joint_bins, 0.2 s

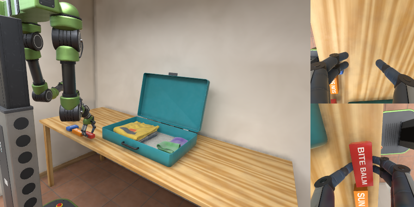R joints -49 -6 91 -34 -60 -121, 369 35 52, 0 0 -100, -100 -2 0, 34, tips 0 -25 145, 12 26 146, -12 27 146. L joints 34 8 96 27 -67 142, 530 456 180, 9 0 -100, 100 -4 9, 60, tips 0 39 145, 12 -38 146, -12 -38 146. Torso joints 760. Base. Camera -434 -1111 636, 81 54 -23, 56 -82 6

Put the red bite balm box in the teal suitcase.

133 125 148 130 111 122 40 128 128 128 128 128 128 128 128 128 128 128 128 128 128 128 121 128 128 128 128 128 128 128 128 128 128 128 128 128
